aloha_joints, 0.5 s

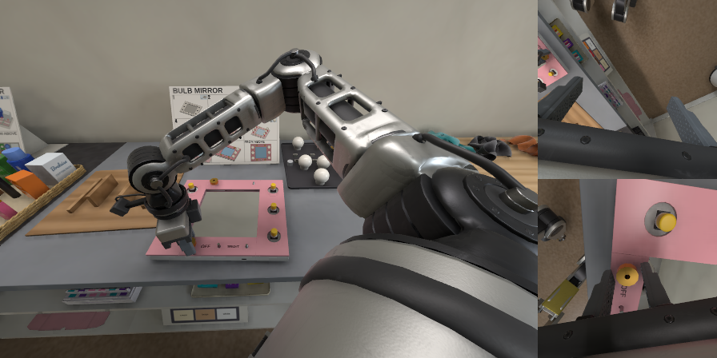R joints 105 32 -115 112 -84 70 14, 388 -108 49, 0 0 -100, 89 -46 0, 35. L joints 146 47 -96 104 138 -114 65, 292 200 396, 0 0 -100, 0 100 0, 110. Torso joints 342. Base. Head -48 39. Camera 98 -63 426, 52 -57 -63, -74 -68 0
[2.557, 0.825, -1.674, 1.809, 2.409, -1.985, 1.133, 1.00, 1.832, 0.563, -2.007, 1.962, -1.472, 1.220, 0.241, 0.32, 0.342, 0.000, 0.000, 0.000, -0.830, 0.688]

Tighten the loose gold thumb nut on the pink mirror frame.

[2.557, 0.825, -1.674, 1.807, 2.409, -1.986, 1.133, 1.00, 1.812, 0.571, -1.982, 1.963, -1.486, 1.238, -0.892, 0.32, 0.341, 0.000, 0.000, 0.000, -0.829, 0.688]
